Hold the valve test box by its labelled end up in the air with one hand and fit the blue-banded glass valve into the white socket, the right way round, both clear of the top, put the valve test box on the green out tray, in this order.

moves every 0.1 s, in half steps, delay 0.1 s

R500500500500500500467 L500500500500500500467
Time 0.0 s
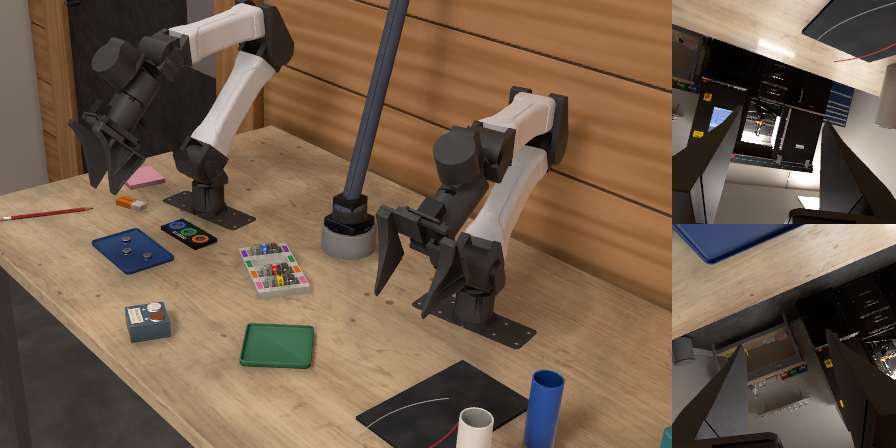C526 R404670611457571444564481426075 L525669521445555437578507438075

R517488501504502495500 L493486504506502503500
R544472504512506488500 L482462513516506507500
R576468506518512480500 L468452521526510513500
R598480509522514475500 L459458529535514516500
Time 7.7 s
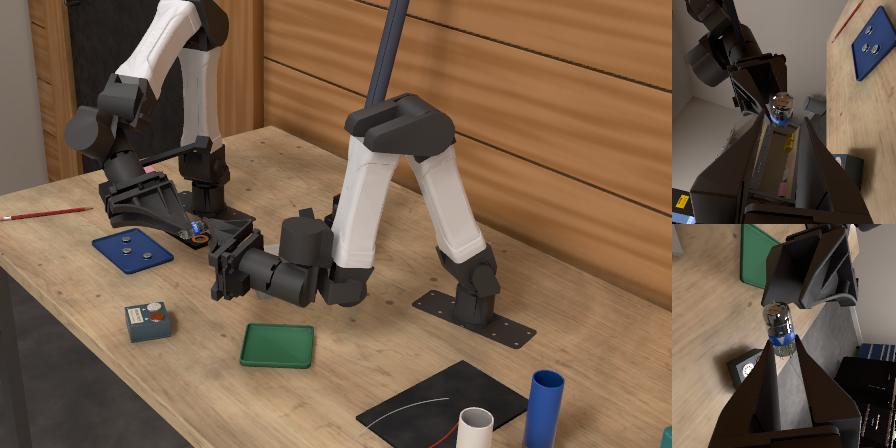C526 R447664567554556437519419445021 L452666568413495548503599515035

L478500513
hold
hold
hold
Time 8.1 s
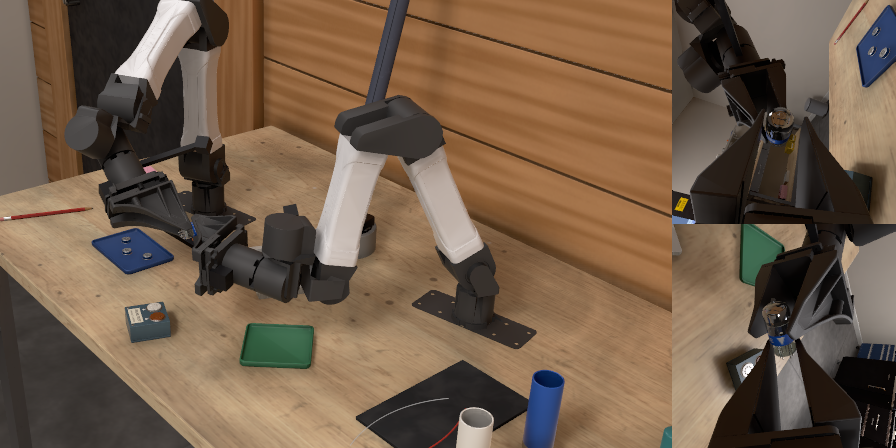C526 R447664567554556437519419445021 L448665570413495548502599515035

L505500497500502500500
L510498494499504498500
R500500500500500500500
hold
L502500499
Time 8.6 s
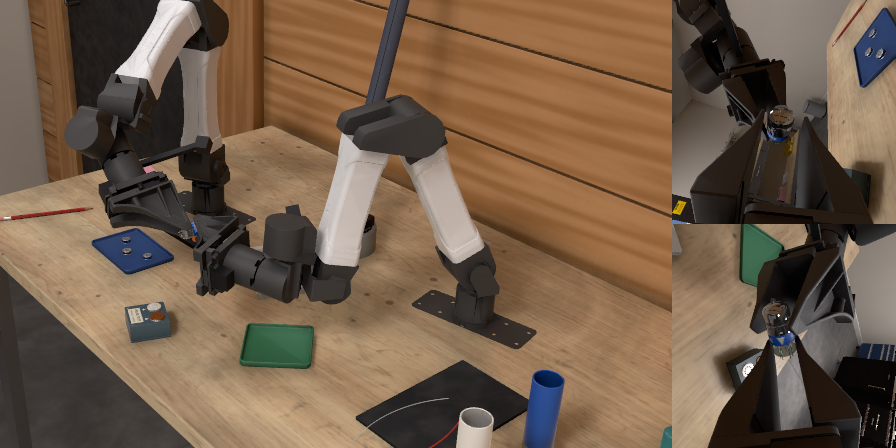C526 R448664567554556437519419445021 L450665569413495550503599515035

hold
L502500499500502500496
L503498501500504500500
L504496500500506500500
hold
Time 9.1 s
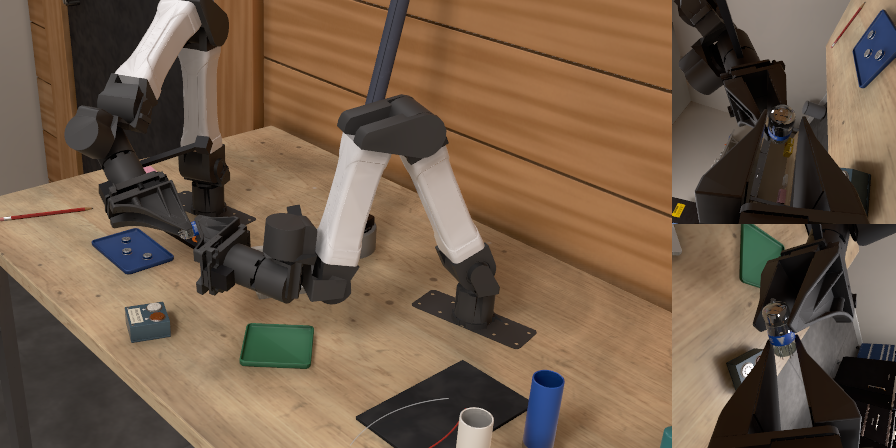C526 R448664567554556437519419445021 L450665569414495551503599515031

L502498499
hold
L500498500500500500494
hold
hold
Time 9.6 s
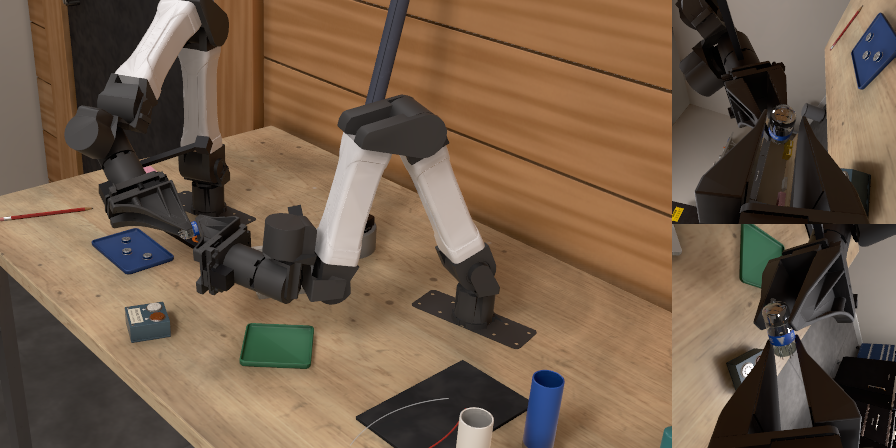C526 R447664567554556437519419445021 L450664569415495552503599514025

L500500500499500498494
hold
L502500499500500500494
hold
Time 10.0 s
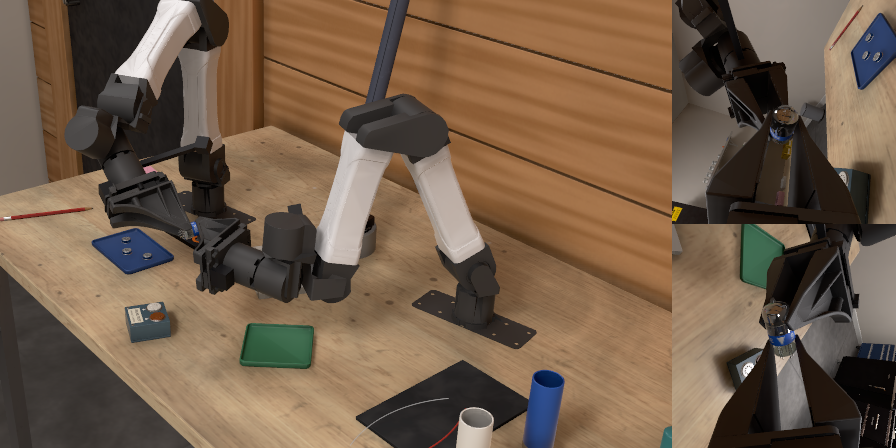C526 R447664567554556437519419445021 L450664569415496552504599515022

L500500500
hold
hold
R500500500500500500513 L500500500498500501490
hold
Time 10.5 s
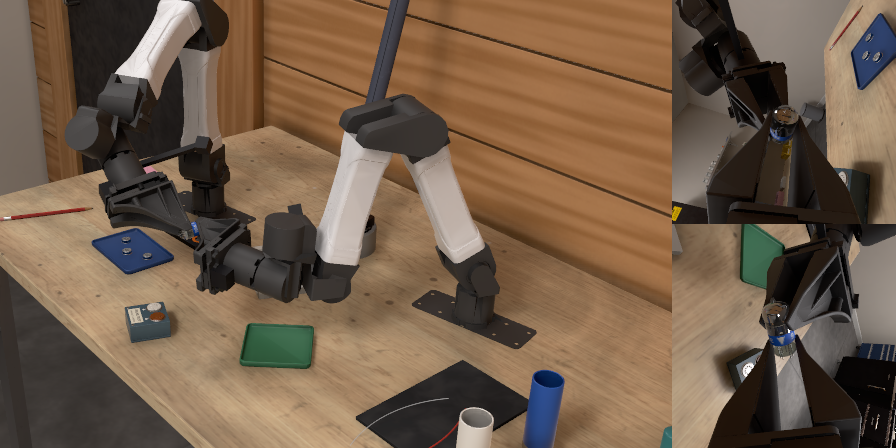C526 R447664567554556437520419445029 L450665569415496552505599515021

hold
hold
R494492506
R483482519
R471476529503500501500
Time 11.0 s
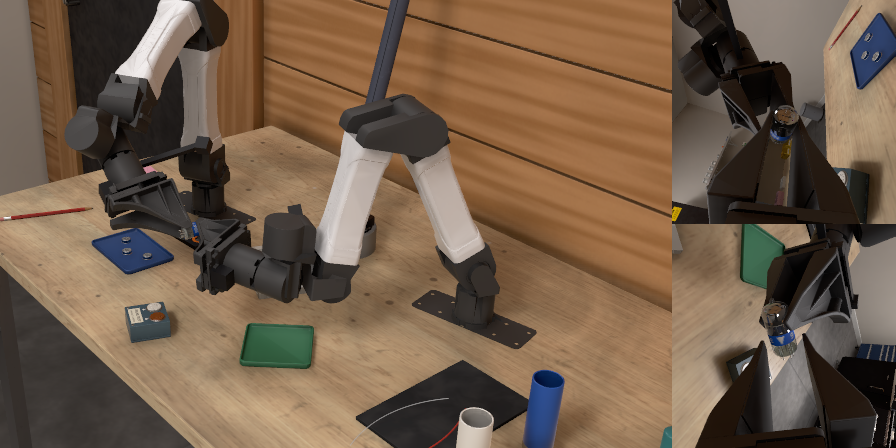C526 R447664567554556437520419445034 L450665569415496552505599515021

R458474532508502505500
R457484521516502511500 L511498491500500500500
R463502504525504518500 L532496476502498496500
R468518489532506523540 L554494459508494486500
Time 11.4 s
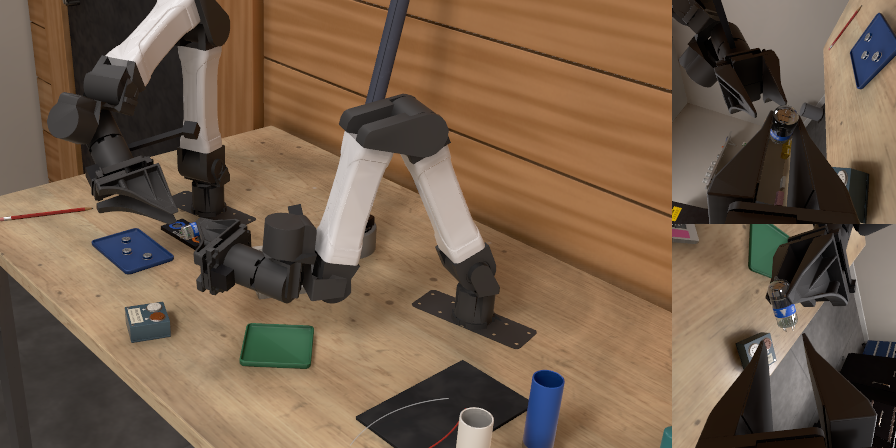C526 R440660572551561439522422441034 L451665569415496552505599515020

R474528480533506525540 L569490443515490475500
R479532475533506525528 L574486433521486464500
R480534474533506525500 L577484429525484460500
R482534473534506526500 L577482429528482453500
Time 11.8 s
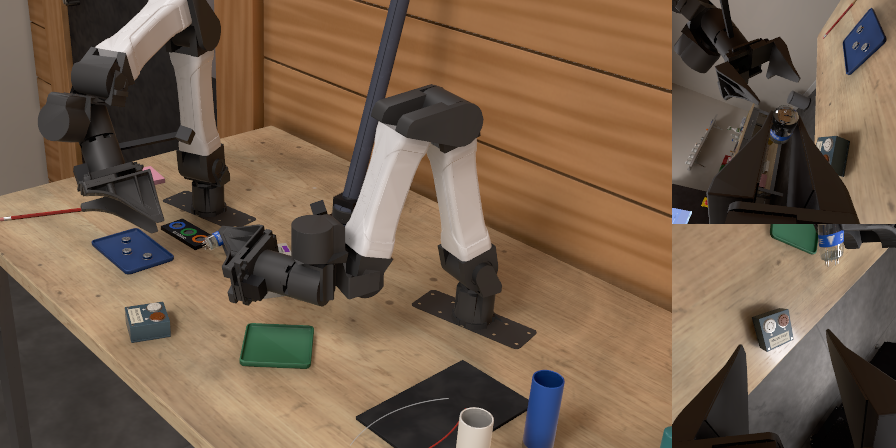C526 R435665568537581454531443424075 L464663557411507546520595525020

R485536474534506526500 L577482429531480449500
R484538472534506526500 L577480429534480447500
R485540471533506525500 L578476431536480446500
R487542470533506525500 L575472435534480447500
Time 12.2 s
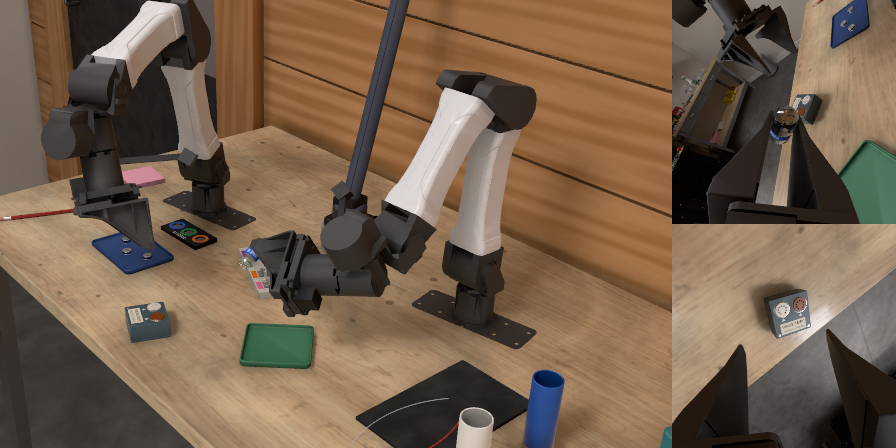C526 R432672563520594472535466413075 L478660543412528537544577547020

R488544472534508526500 L573470438532480448500
R488550472533508525500 L568472441531480449500
R490556476529506522500 L562476447530482452500
R493550481524504516500 L548482460523486463500
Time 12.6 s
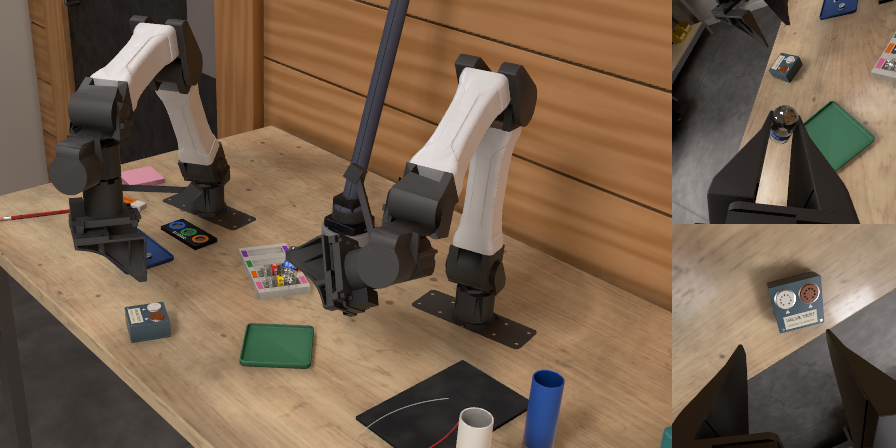C526 R429680557504600492535491407075 L491655531420550534558547567020

R497530490 L526490478
L509496492506498494500
L502498499502500499500
L500500500
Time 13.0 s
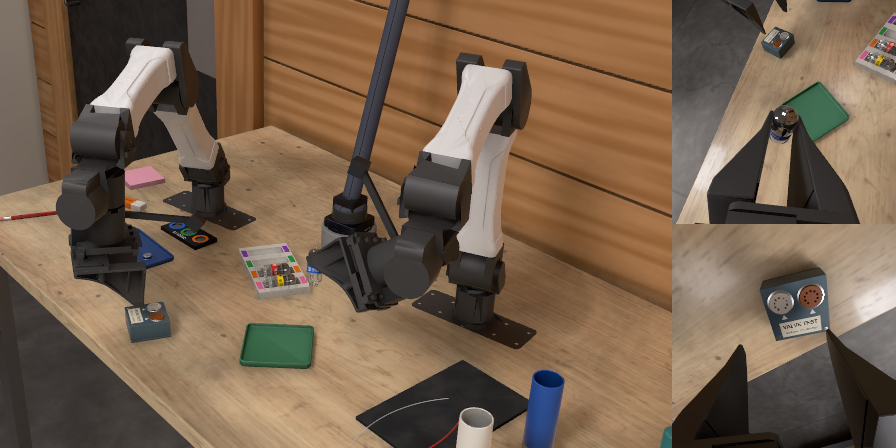C526 R429685556499600499534500406075 L496653527425557535559534573020

R501502497493500500500 L508496490503498494500
R500502493478500499500 L523490477511492479500
R503506489473498490500 L529490474514490476500
R505514485482496478500 L520494483
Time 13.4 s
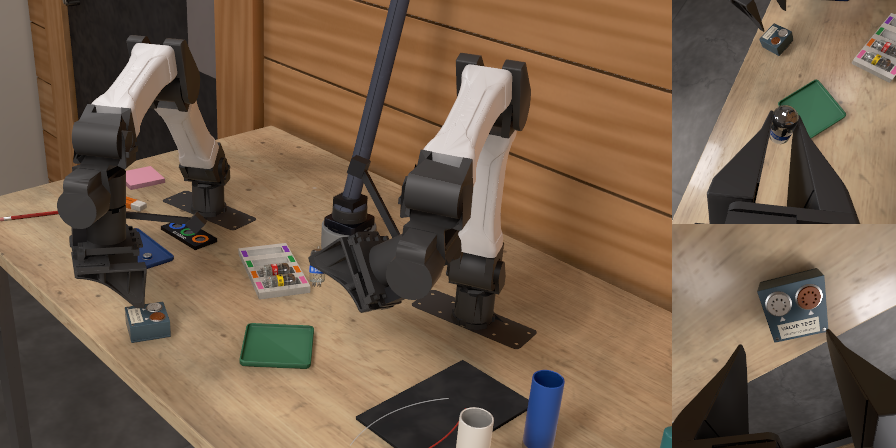C526 R429686555499600491534492406075 L498652525428561535559527576020

R505524485500494472500 L508498493503498494500
R507530489519494473500
R507536491529496478500
R507542496535498484500
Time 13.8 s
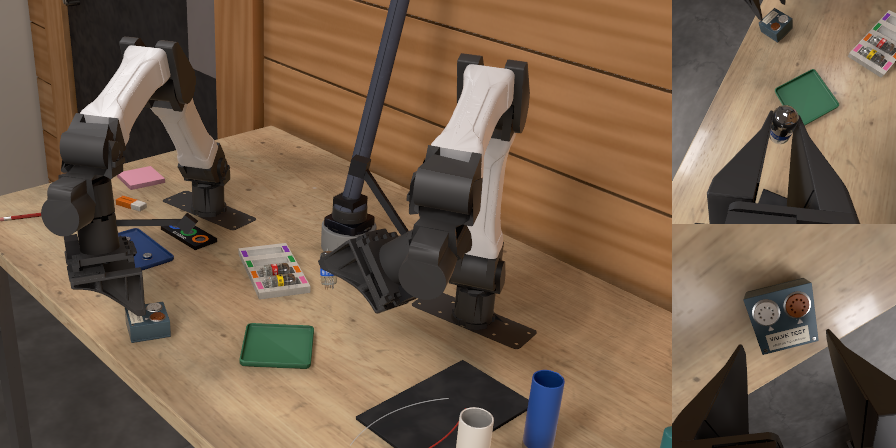C526 R430690552516599494535489407075 L500652523431563535559522578020

R504544500529498490500
R503544501
R502536499505500497460
R501520497499500498460
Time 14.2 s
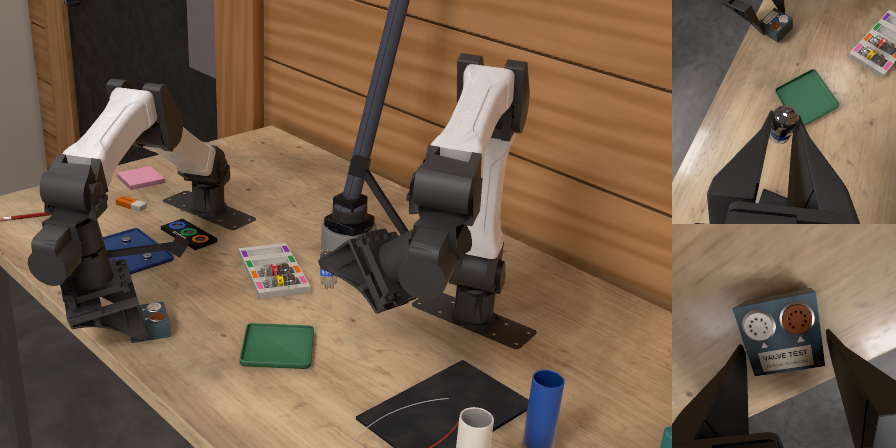C526 R431698552522597510535501406070 L500652523431563535559522578020

R500510500500500500460
R498510501502500499490
R501510502502500499490
R502508499500498500490
hold
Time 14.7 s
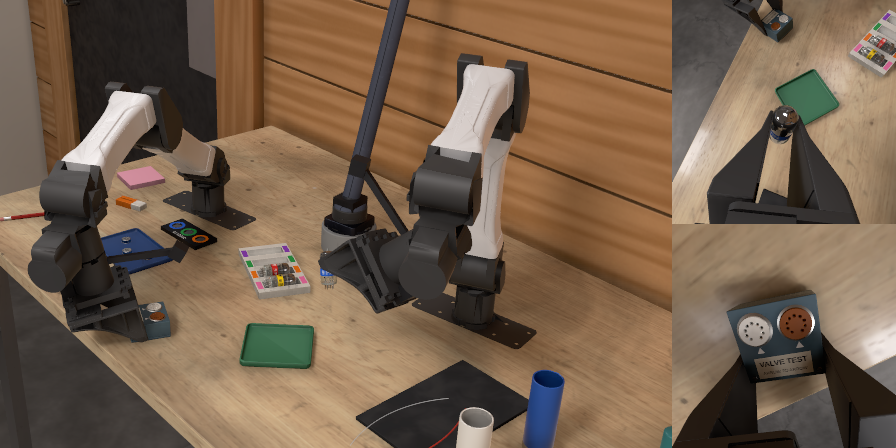C526 R431698552522597509535500406059 L500652523431563535559522578020

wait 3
R503492498494500501500 L495502503
R511474491485502502500 L490504506
R527456482477504500500 L486504508
R544444472472508496500 L487504510
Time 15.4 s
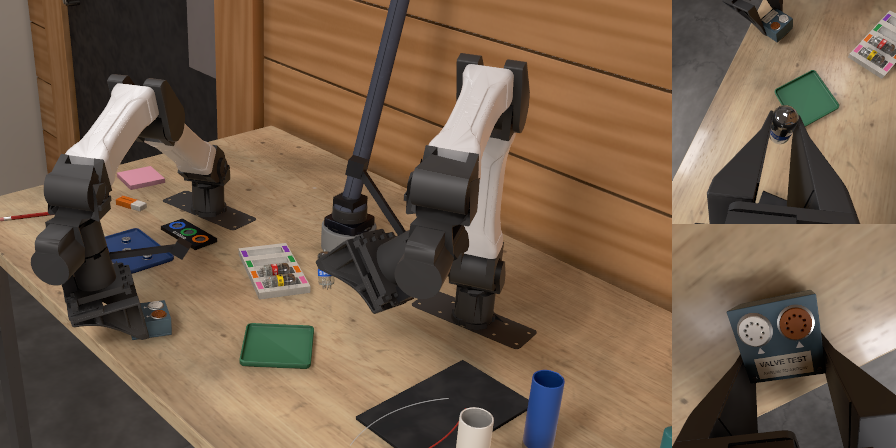C526 R433695550521598501534493406059 L498652524431563535559522578020

R563442465469514491500 L487504510
R575446462469518486500 L489502509
R584450457471522482500 L488502507
R591452453474524480500 L488502507
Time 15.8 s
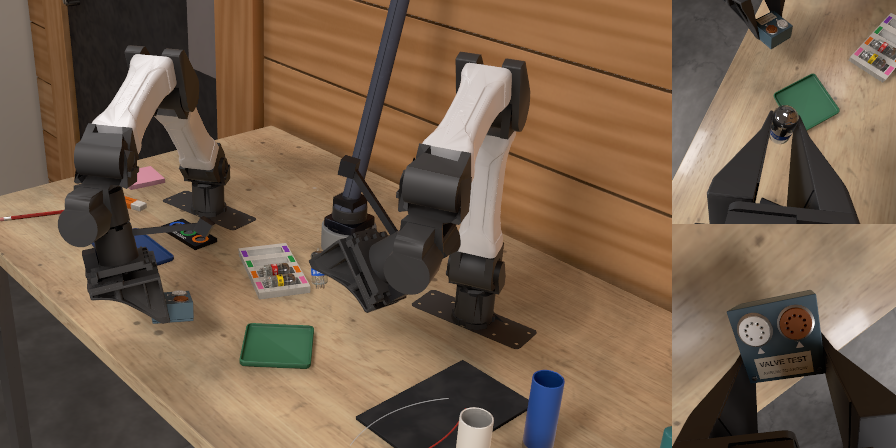C526 R445686543526594479523473407059 L496653526431563535559522577020

R598456449481524479500 L488502507
R599460451485526479500 L488502507
R599464451491526480500 L488500507
R594466454497526483500 L490500506
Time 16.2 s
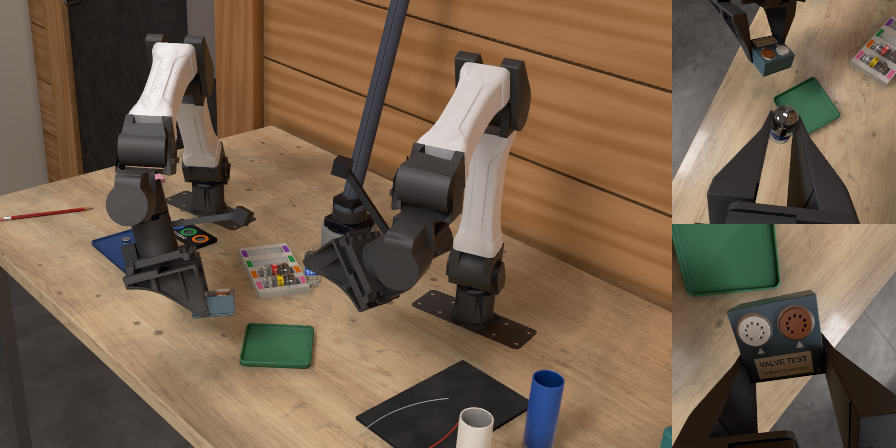C526 R463679534532588466504462407059 L494654527431564535559522577020

R582470461507522489500 L491500505
R563480470515518494500 L492500507
R538490482512512497500
R518494492506506499500 L497500502
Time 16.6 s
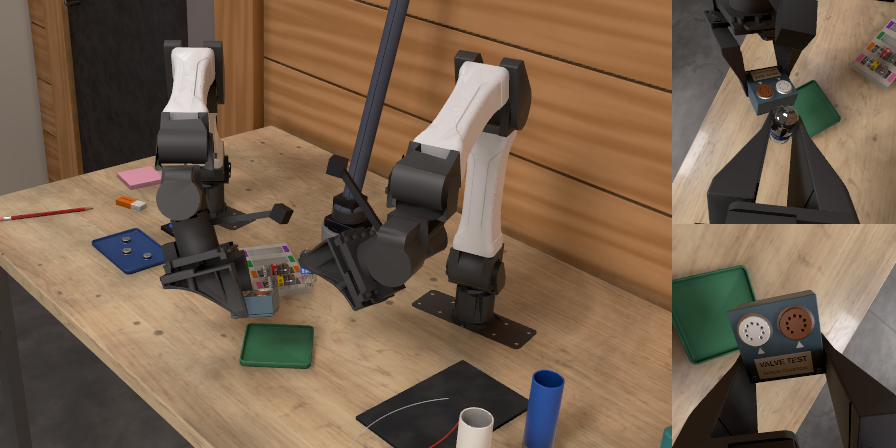C526 R474676529532589467492468406059 L493654528431564535559522577020

hold
hold
L475506517502502496500
L452514533504504491500
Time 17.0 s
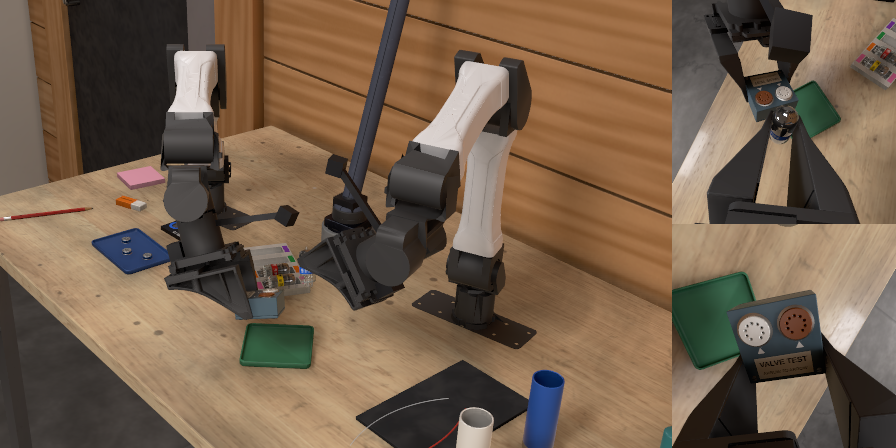C526 R475675529531590469491470405059 L491655529432564536560521577020

L438518541504504491500
L442518539
L453516535
L466512525
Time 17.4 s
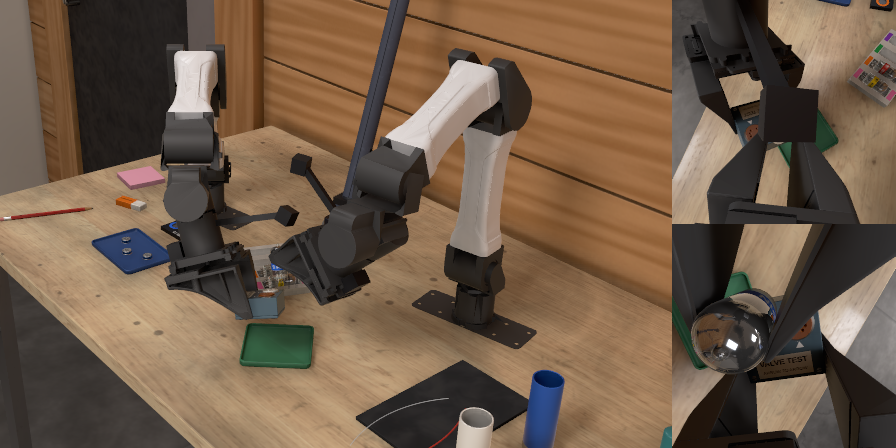C526 R475675529531590469491470405059 L482658536435566538562517576020

L480508514
hold
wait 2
L502502499498500501500
L504506495496500500500
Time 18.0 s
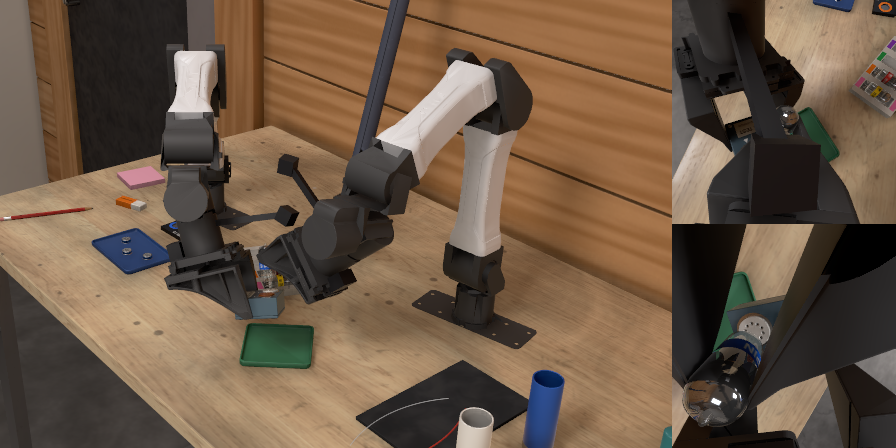C526 R475675529531590469491470405059 L479659538435566538562517576020

L503510494494500501500
L503508494494500501500
L502506496
hold
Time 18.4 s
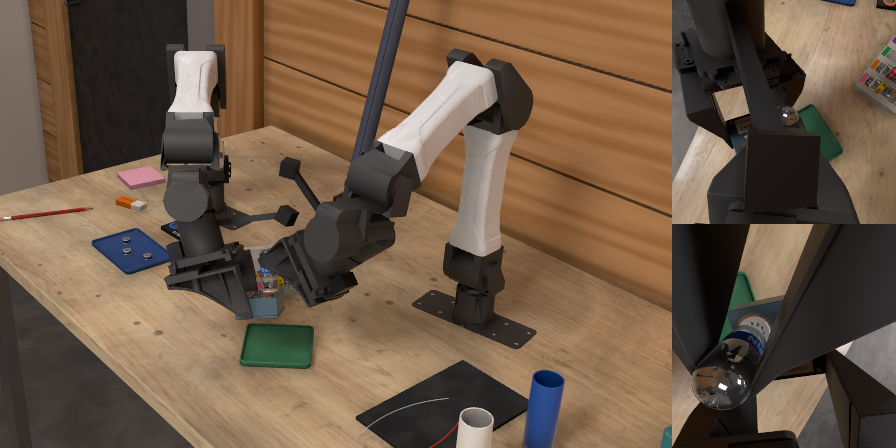C526 R475675529531590469491470405059 L479660537435567536562520576020

hold
hold
R502492496498500497500 L502506496498498497500
R505488497497500495500 L503514494497496495500
R510484497496498493500 L507522491496492493500
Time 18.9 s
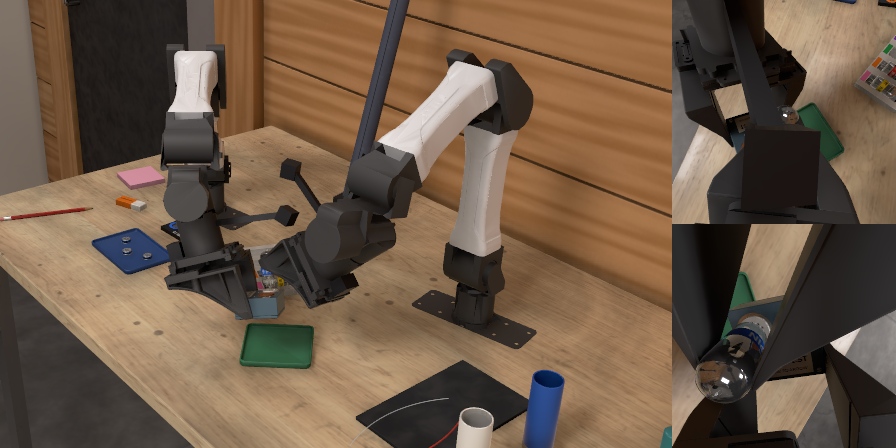C526 R475675529532589468491470405059 L479661537435567535562520576020

R511478496495498491500 L510528489495488491500
R514470496494498490500 L512532486494498485500
R514466496493498488500 L513536483492508479500
R517464497493496488500 L515542482491504477500
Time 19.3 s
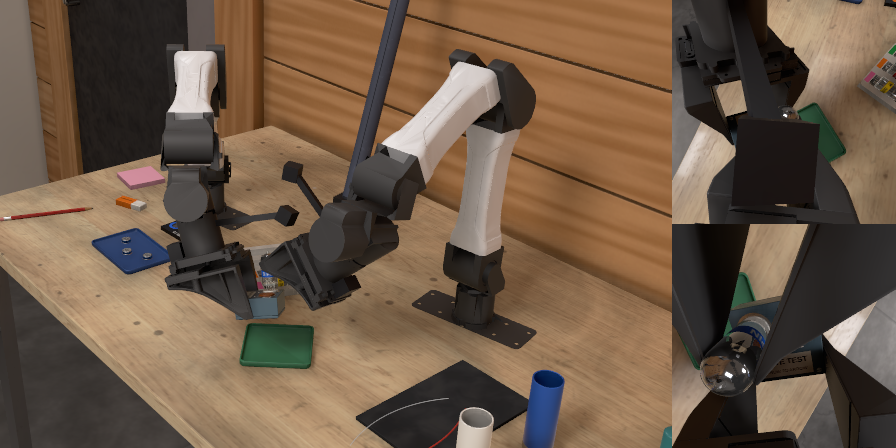C526 R475675529532589468490469405059 L480662536435567535561520576020

R520462498492496486500 L518544483490492478500
R519460496 L519546482
hold
R520462495492494486500
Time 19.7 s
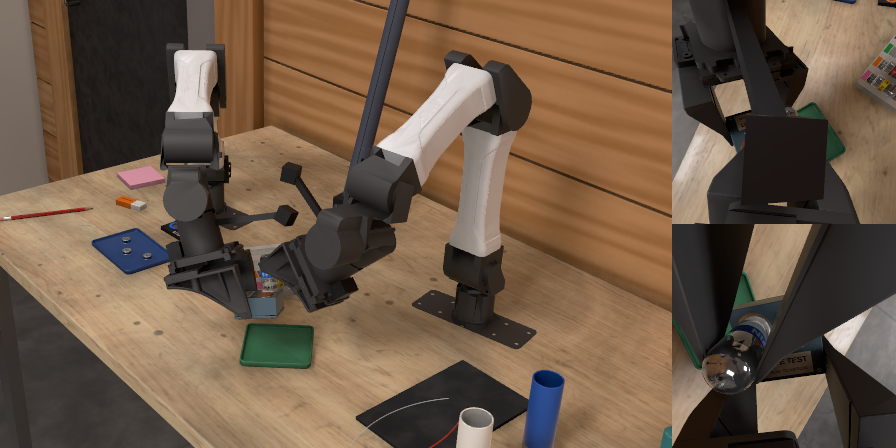C526 R475675529532589468490470405059 L480662536435566536562520576020

L518544483487492475500
L519546482
hold
R522462494
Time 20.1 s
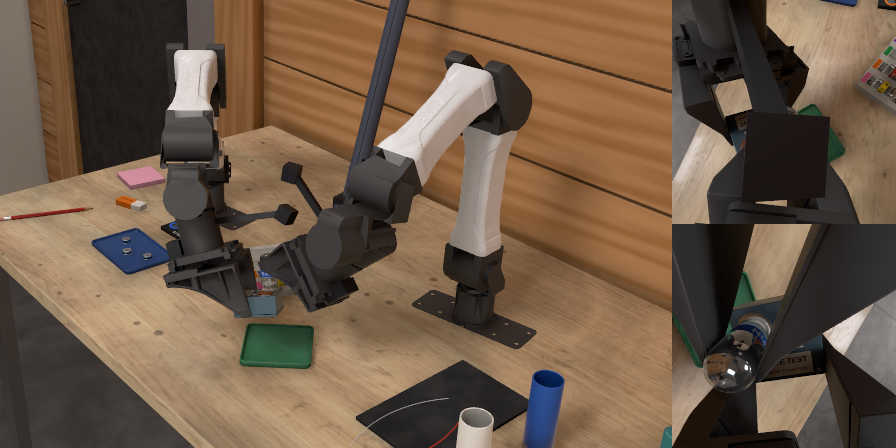C526 R475674529531590468490470405059 L479662536434566536561519576020

R525456495490494483500 L521556473497490472500
R526450494488494479500 L522562466504488467500
R526450494 L525566471490490467500
R529450494491492480500 L530568480468494465500
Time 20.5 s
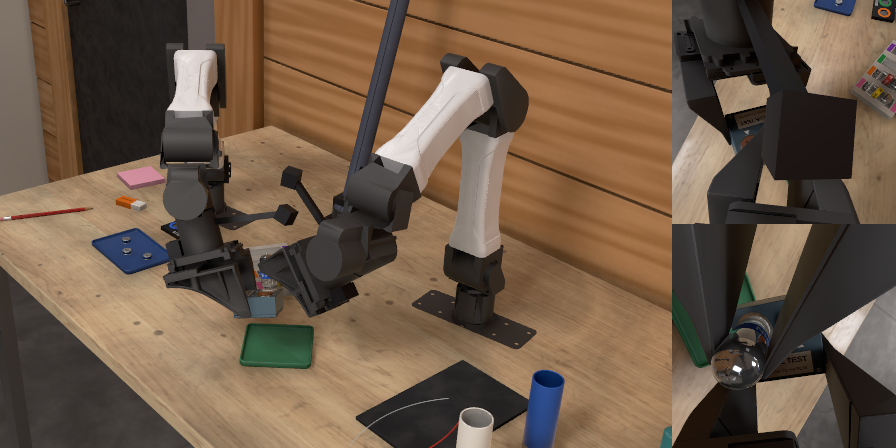C526 R475674529531589468490469405059 L479662535434563541560513579020

L534570487454498465500
L536570486454496465500
L531568477472492465500
L526564469495488464500
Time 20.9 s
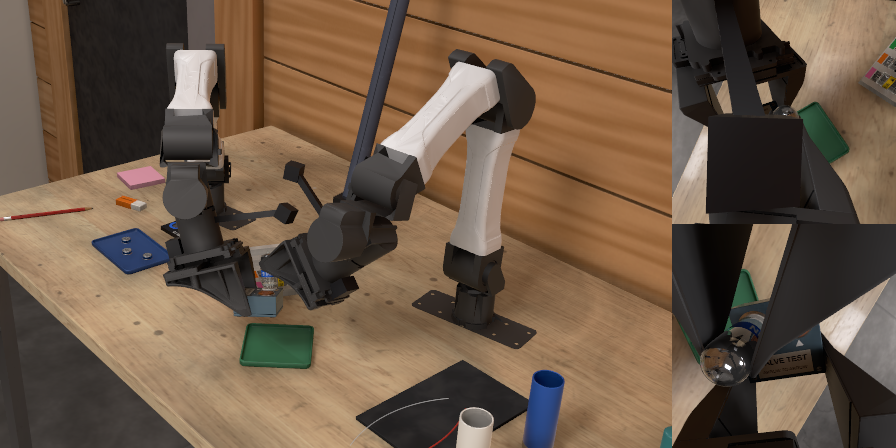C526 R475674529531590469491471405059 L480663537434568532562525575020

L523562463509486464500
L523560463509486464500
L527564470491490466500
L530568480468494465500
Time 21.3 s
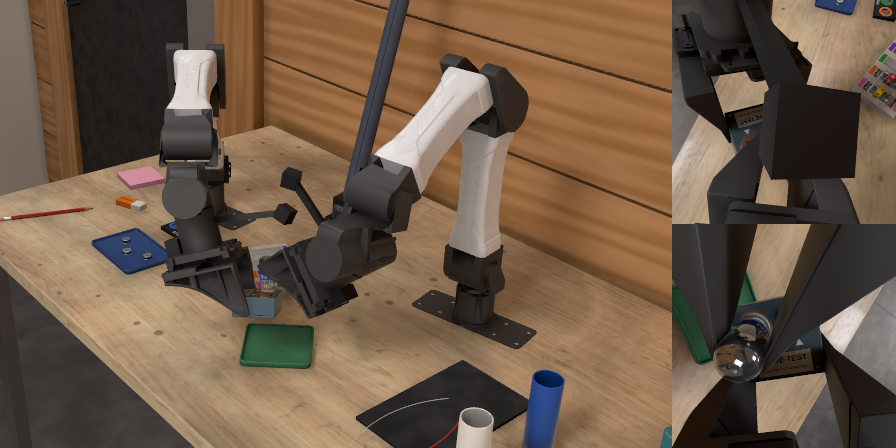C526 R474674529531590469491470405059 L479663535434563540560513579020

L534570487454498465500
L536570486454498465500
L532566479474494464500
L529562471496488465500
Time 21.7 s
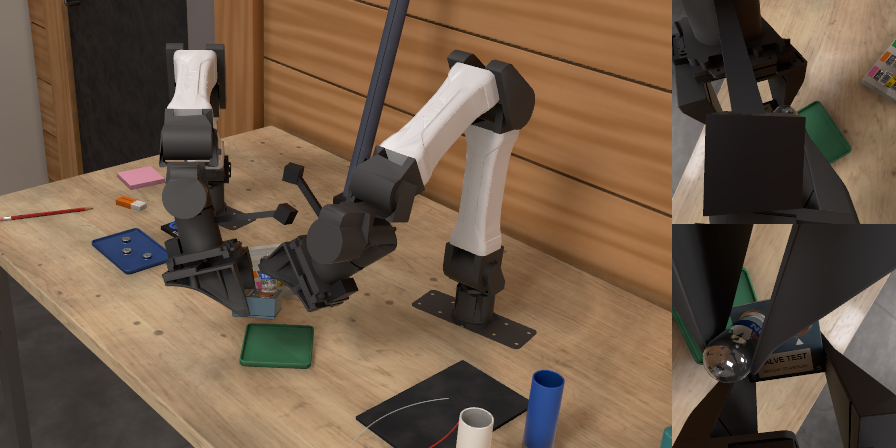C526 R474674529531590469491470405059 L480663537434568532562525575020

L525560467509486464500
L524562465512486465500
L526564473491490466500
L531568482468496465500
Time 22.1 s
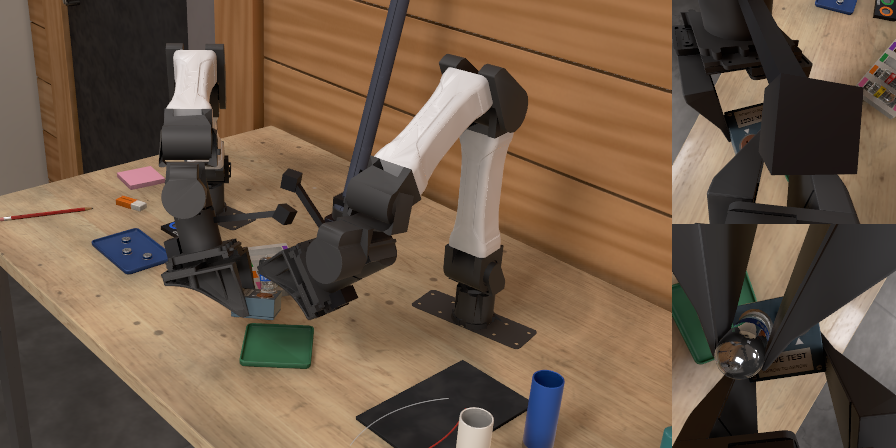C526 R474674529530590469491470405059 L479663535433563540560514578020

L534570487454498465500
L536570486453496463500
L533566481473492462500
L529562471495488464500
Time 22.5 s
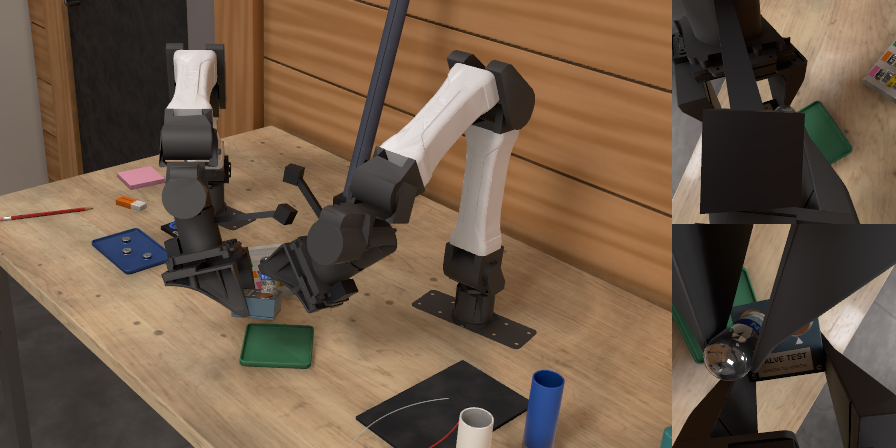C526 R474674529530590469491470405059 L479664536434568531562526574020

hold
L529564474493490465500
L530564476
hold
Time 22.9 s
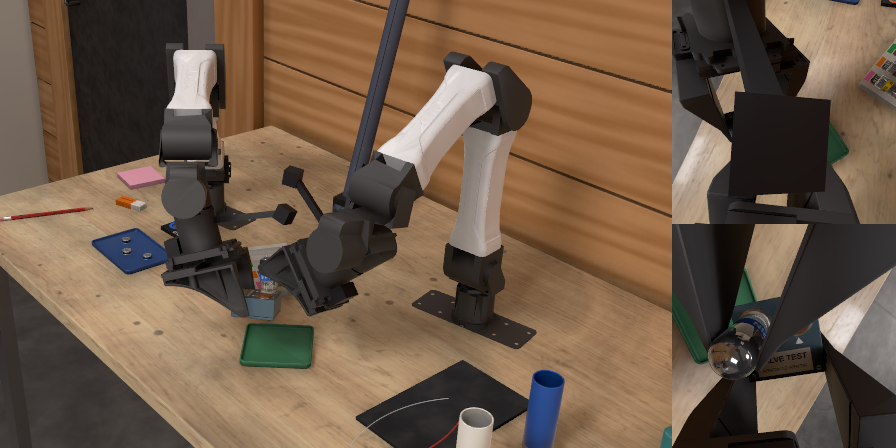C526 R474674529530590469490470405059 L479663536433565536561520576020

R534450494 L530564476482492466500
R538448494487492475500 L530564476483494475500
R540448493 L531562474485498483500
R539448495 L527562470496496481500
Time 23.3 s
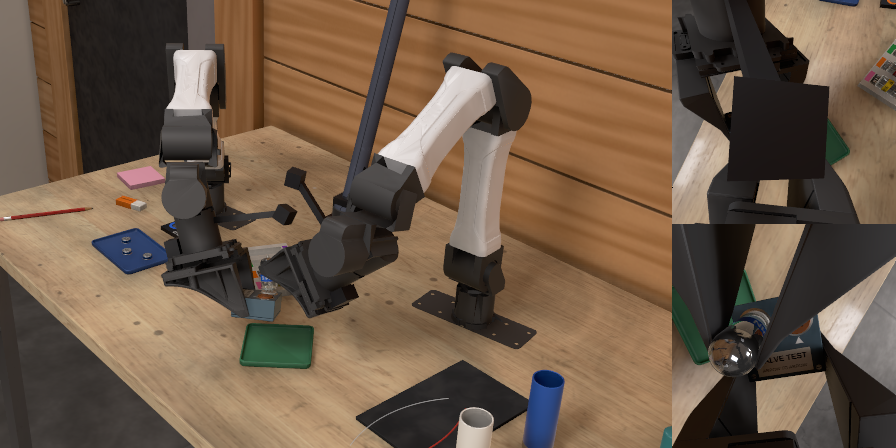C526 R475674529531590468491469405059 L480664535432563536561522576020

R536446495487490475500 L523564468504494475500
L521568473489494469500
R537446496 L524570481467494468500
R539446495489492474500 L527572486452494466500
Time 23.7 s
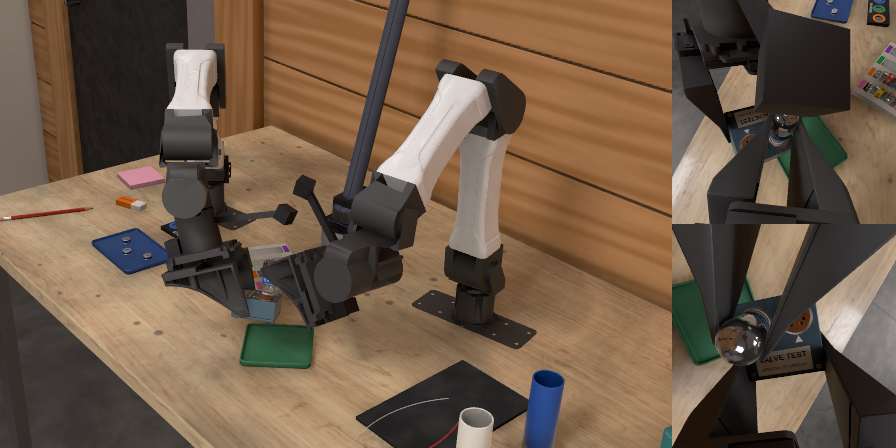C526 R475674529531590468491469405059 L480663535429556542561520576020

L530572487452492466500
L527568479472492465500
L523564472496490465500
R536446495 L519564465509490464500
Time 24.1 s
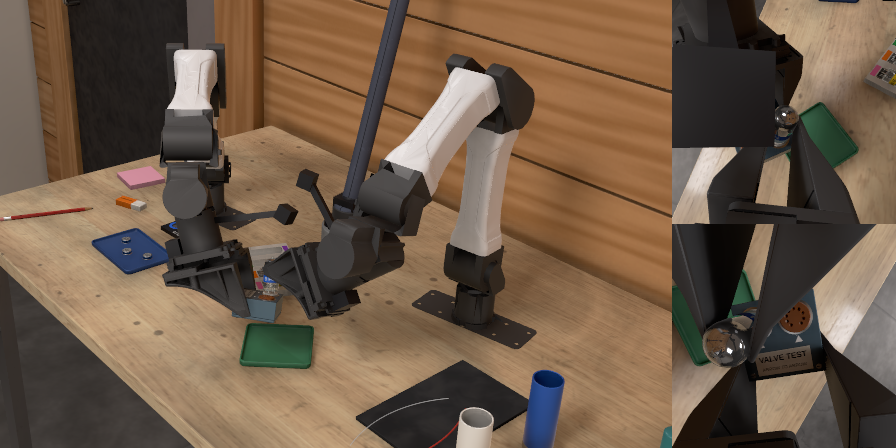C526 R475674529531590468491469405059 L481664536429561535561530573020

L516564465509490464500
L520566472490492464500
L523568480468494465500
L524568481464492466500
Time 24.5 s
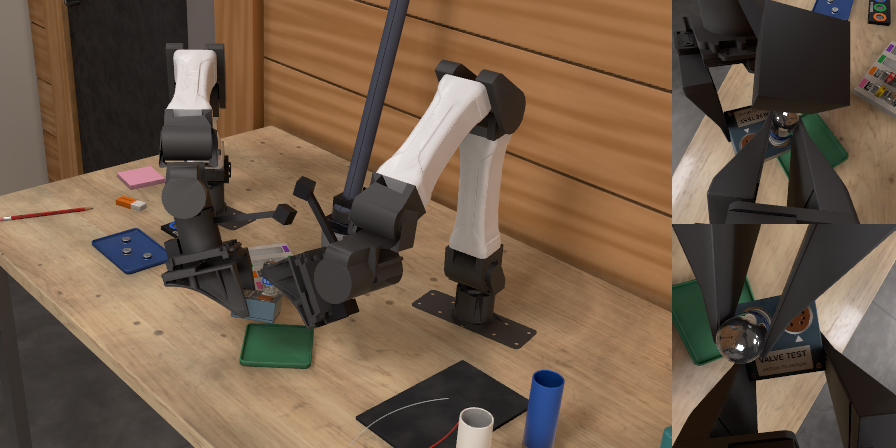C526 R475674529531590468491469405059 L480664535429557542561520576020

hold
hold
hold
R539442495489488465500 L523564477481492465500
R540440497486484457500 L522566475
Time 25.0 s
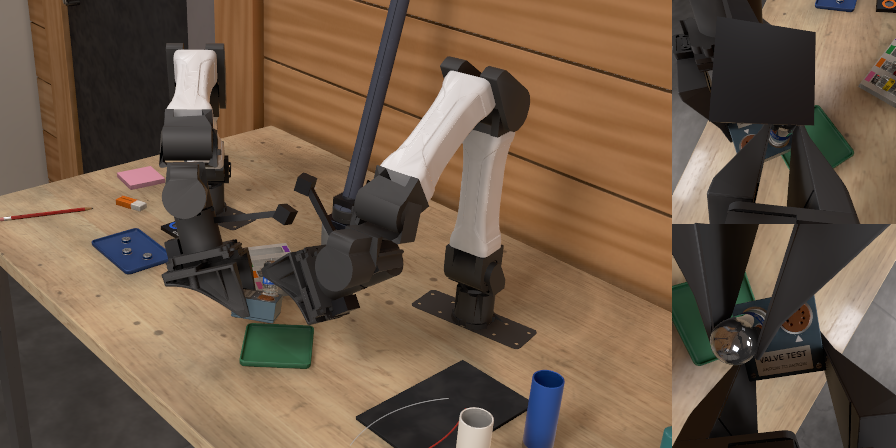C526 R475674529531590468491469405059 L480664535429559538561525575020

R543438498486484457500 L520566472493492465500
L518568468500492465500
L521568473486492464500
L527572482467492464500
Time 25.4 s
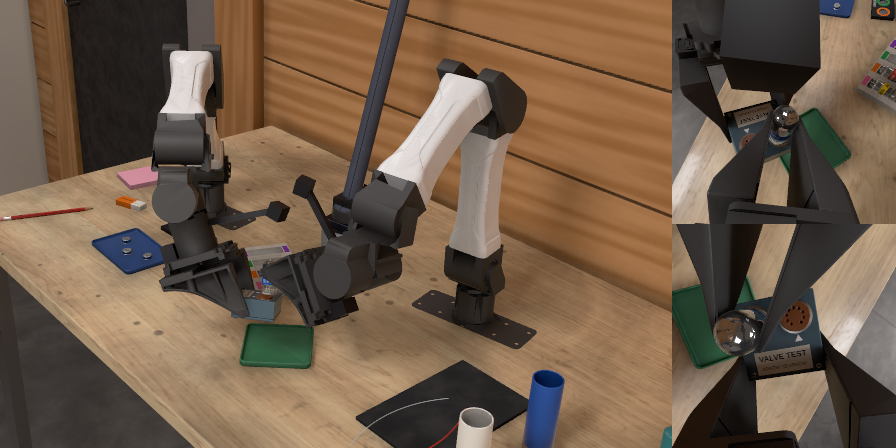C526 R475673529538587468490470405059 L480664534429556542562521576020

L531574486453492463500
L531572486453492463500
L527570479473490462500
L524568470496490463500
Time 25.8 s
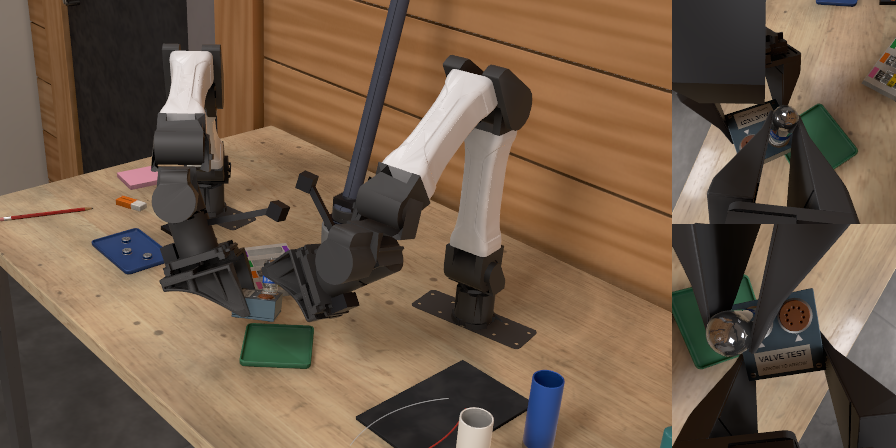C526 R475673529538587468491470405059 L481664536429561535562531572020

L521566464510490462500
L519568465510490462500
L523570472488492463500
L526572480467492464500
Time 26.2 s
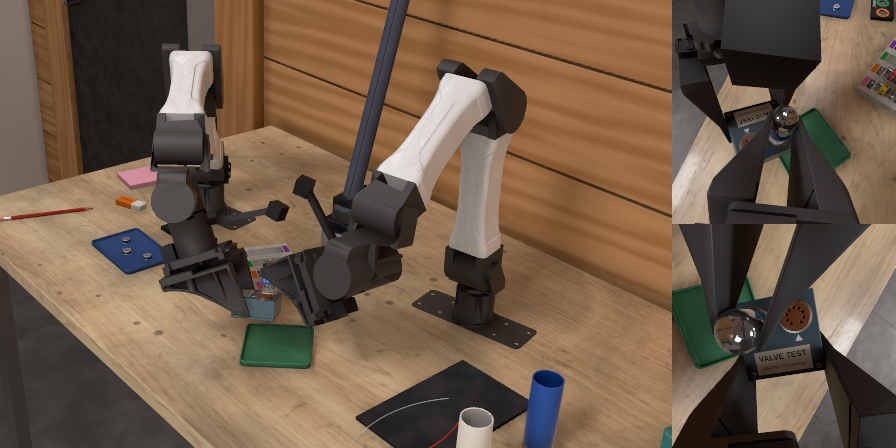C526 R475673529538587468490469405059 L480664534429556543562520576020

L526574480463492464500
hold
L525570476
hold
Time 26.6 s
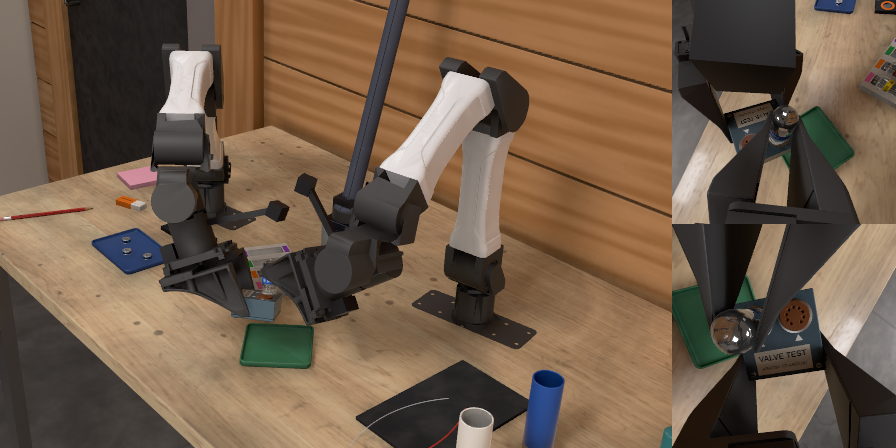C526 R475673529538587468491469405059 L480664535429558539561526575020

R540444497 L523568477
R533454497490490471500 L519554482483494468500
R527466495493490472500 L515540486487496475500
R520478495492492479500 L511526491489496481500
R516492495495494487500 L507516496493498488500
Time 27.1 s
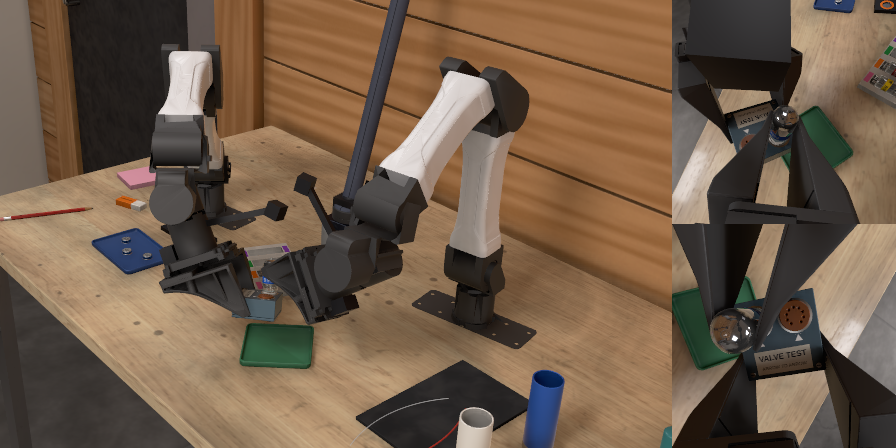C526 R475674529540586469490470405059 L480664535429559539562525574020

R508502498499496494500 L504502502497500495500
R499512498500498500500 L500490504501502502500
R499512498 L500490504
L499490505500502504500
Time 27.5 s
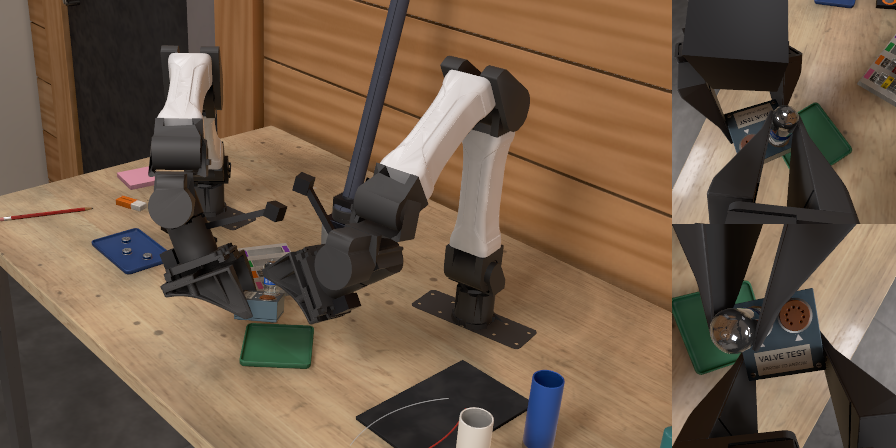C526 R475675528542585469490470405059 L481663536430560539562524574020

R497510499499500503500
R496510500
hold
R496506500 L498488504
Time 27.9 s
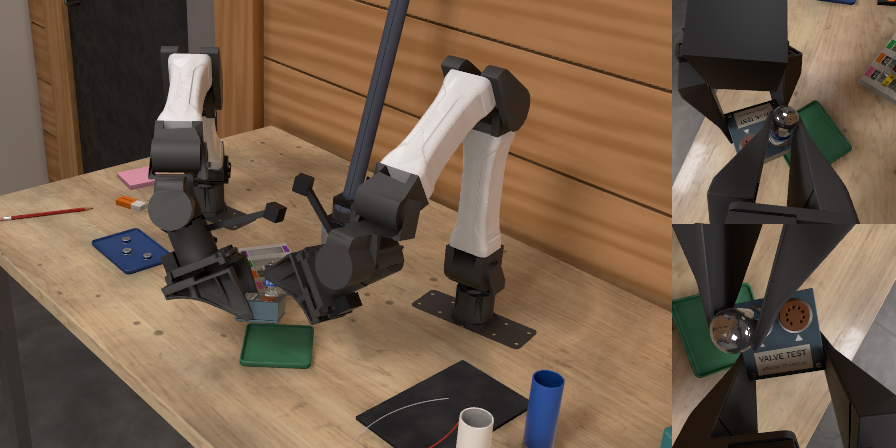C526 R475675528543585468490470405059 L481664536431561538562524574020

R498502501501500502500 L499492503500502504500
R500496500500498500500 L500498500499502503512
R500496500
hold
R502496499497500499500
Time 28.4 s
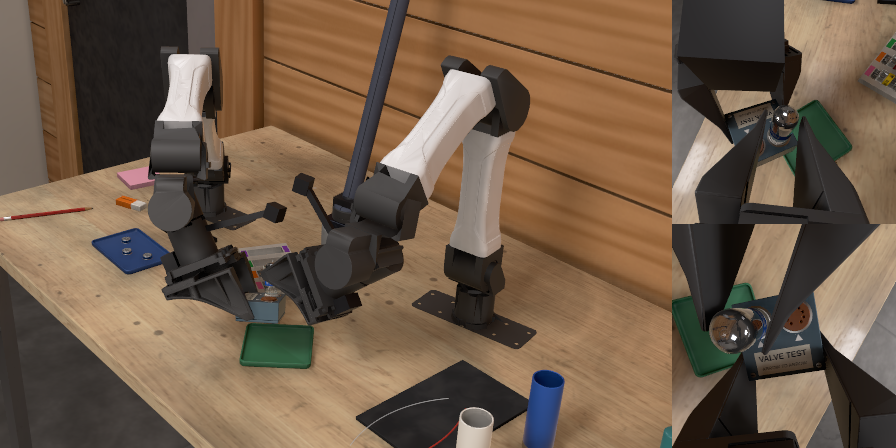C526 R475675529543585469491470405059 L481664536431561538562524574032

R501496497 L503496501
L512494493
L523490484
L539486475500500500500
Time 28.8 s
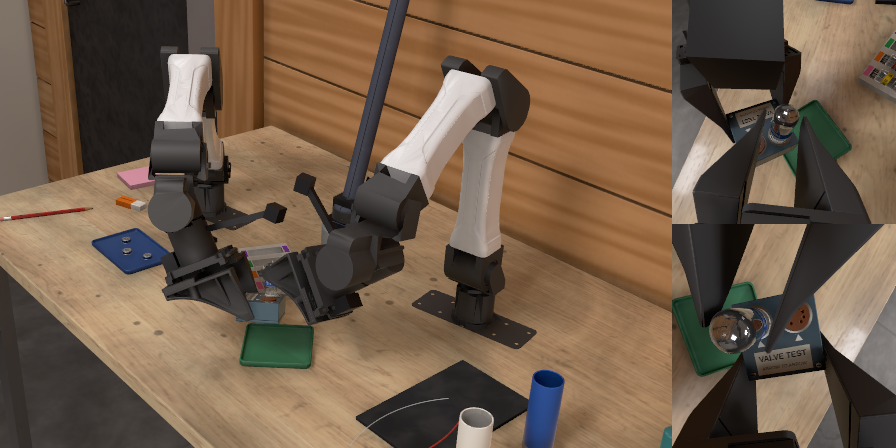C526 R475675529543585469490470405059 L482664535430561538563525574032

R502496499500500500500 L551482468
R508506518510498501500 L562478459
R513518539523498503500 L569474452
R519534556533498504500 L571472451
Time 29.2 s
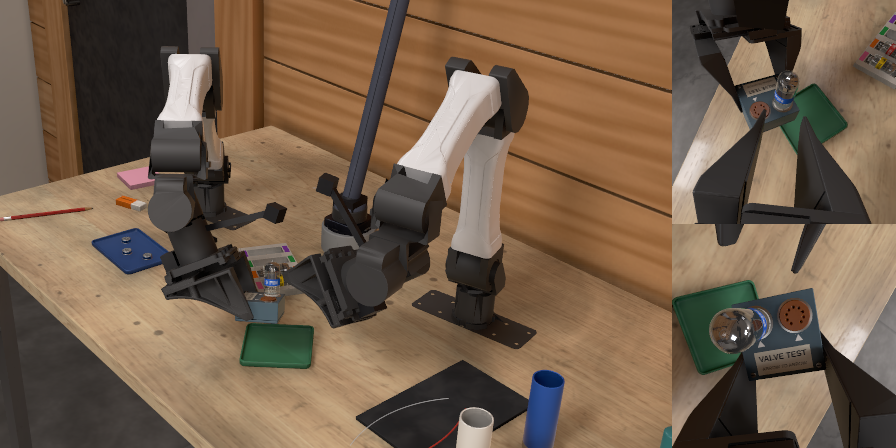C526 R476677531542587473491475404059 L492660528431561538563525574032

R522542561534496503500 L565476457
R522548552532496502500 L542484473
R517550541526498501500
R511536523 L505498497
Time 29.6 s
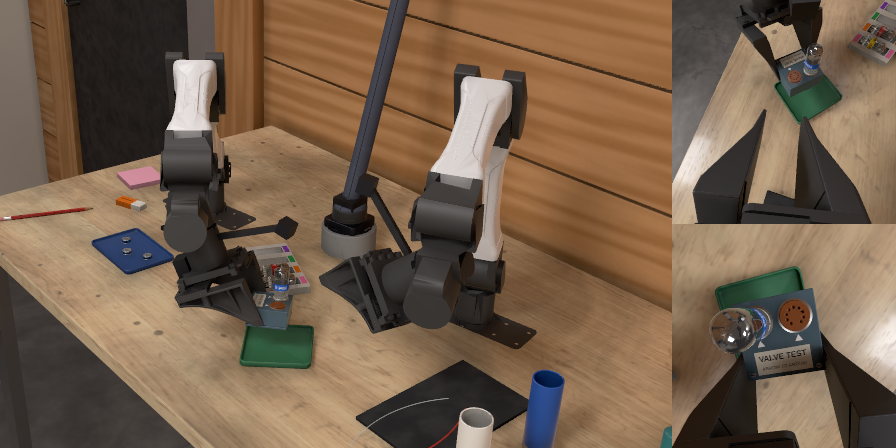C526 R479684541539591492494493400059 L502656521430561538562525574032

hold
R504502500
hold
R503500498
R507516496500500496500
